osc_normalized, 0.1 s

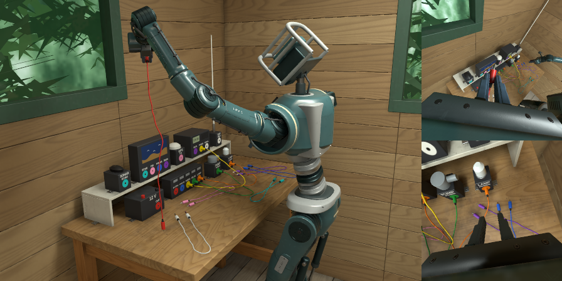R 442 -397 980, 50 0 -86, 0 -100 0, 27. L 444 403 1495, 54 -59 -60, -74 -67 0, 12. Base. Camera -493 1423 1559, 53 -80 -26, -84 -55 -3

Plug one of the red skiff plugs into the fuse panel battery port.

[0.000, 0.000, 0.000, 0.000, 0.000, 0.000, 0.52, 0.000, 0.000, 0.000, 0.000, 0.000, 0.000, 1.00, 0.000, 0.000, 0.000]
